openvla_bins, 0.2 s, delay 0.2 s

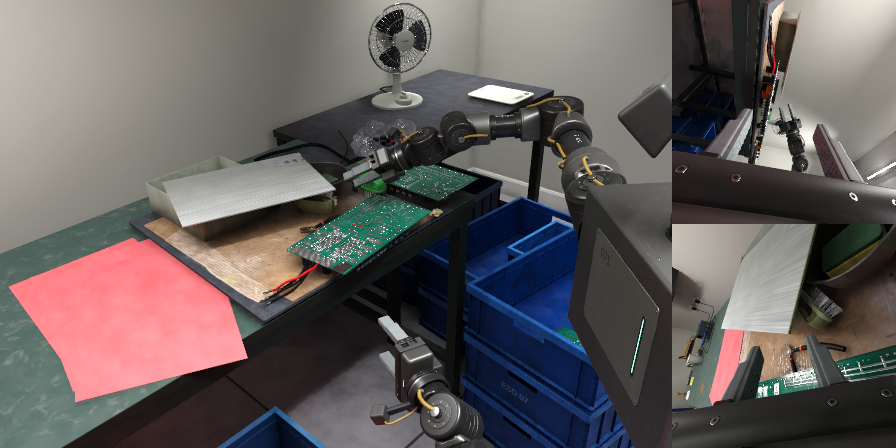R 45 -114 1552, -86 36 37, 46 21 86, 50. L 89 207 1077, -40 -43 81, -6 -87 -49, 70. Camera 772, -6 -87 -48

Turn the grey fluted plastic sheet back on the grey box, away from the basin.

122 116 144 102 123 140 122 128 128 128 128 128 128 163
